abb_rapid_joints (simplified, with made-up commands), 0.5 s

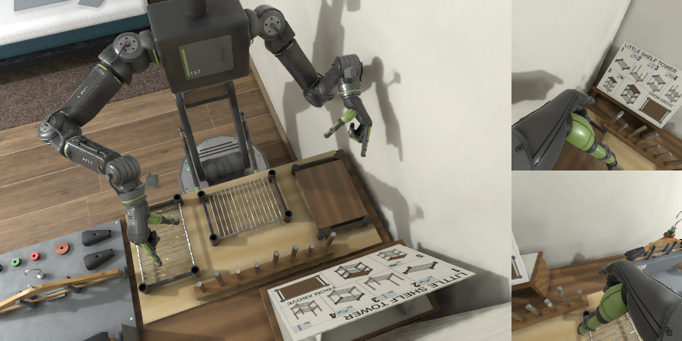R joints 70 56 -61 101 50 -66 91, 609 -251 299, 32 47 -82, 82 -57 0, 72, tips 15 -12 123, 16 105 124, 7 43 75, -10 40 66, -21 39 60. L joints 27 29 17 126 39 -98 74, 499 310 344, 50 -64 -58, -72 -68 13, 72, tips 15 12 123, 16 -105 124, 6 -43 75, -10 -40 66, -22 -39 60. Torso joints 457. Base. Camera 945 -104 1208, -45 14 -88, 31 95 -1
T_ROB_R: MoveAbsJ [70.2,55.6,-60.6,100.8,50.4,-65.7,90.6], v10, fine, tool0;
T_ROB_R: g_MoveTo 71.7;
T_ROB_R: Set_thumb [15.1,-12.3,123.0];
T_ROB_R: Set_index [15.6,105.5,123.8];
T_ROB_R: Set_middle [6.6,43.3,74.8];
T_ROB_R: Set_ring [-10.1,40.3,66.2];
T_ROB_R: Set_little [-21.1,38.8,59.9];
T_ROB_L: MoveAbsJ [27.4,28.5,16.6,125.6,39.0,-98.2,74.0], v10, fine, tool0;
T_ROB_L: g_MoveTo 71.6;
T_ROB_L: Set_thumb [15.1,12.3,123.0];
T_ROB_L: Set_index [15.6,-105.5,123.8];
T_ROB_L: Set_middle [6.0,-43.2,74.8];
T_ROB_L: Set_ring [-9.7,-40.3,66.2];
T_ROB_L: Set_little [-21.6,-39.1,60.2];
Set_torso [457.1];
Set_base [0.0,0.0,0.0];

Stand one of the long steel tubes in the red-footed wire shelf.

T_ROB_R: MoveAbsJ [70.5,55.6,-60.6,101.7,50.0,-66.6,91.3], v80, fine, tool0;
T_ROB_R: Set_thumb [14.9,-12.0,123.1];
T_ROB_R: Set_index [15.8,105.6,124.2];
T_ROB_R: Set_middle [6.6,43.3,74.7];
T_ROB_R: Set_ring [-10.7,39.9,66.6];
T_ROB_R: Set_little [-20.8,38.9,59.9];
T_ROB_L: MoveAbsJ [26.8,28.7,17.7,125.7,39.8,-98.2,73.5], v40, fine, tool0;
T_ROB_L: Set_thumb [15.0,11.9,123.1];
T_ROB_L: Set_index [16.4,-105.6,124.2];
T_ROB_L: Set_middle [5.9,-43.0,75.5];
T_ROB_L: Set_ring [-9.9,-40.1,66.6];
T_ROB_L: Set_little [-21.6,-38.8,60.7];
Set_base [13.1,-32.2,5.1];
